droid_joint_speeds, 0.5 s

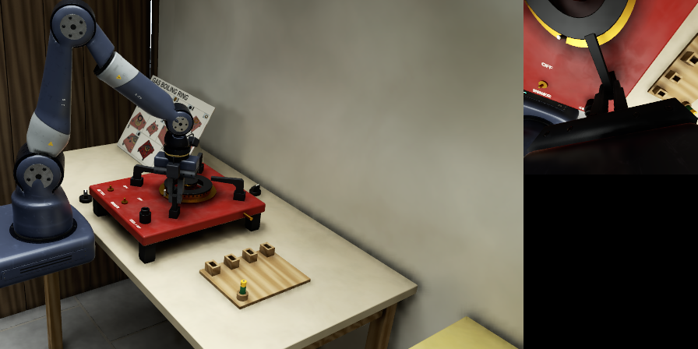R joints 23 19 109 0 52 -67, 370 -133 144, 0 0 -100, 70 -72 0, 12. Torso joints 529. Base. Camera -394 -1350 870, 60 69 -41, 78 -62 9

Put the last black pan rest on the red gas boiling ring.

[0.00, 0.03, 0.01, 0.00, -0.03, 0.00, 0.77, 0.000, 0.000, 0.000, 0.000]
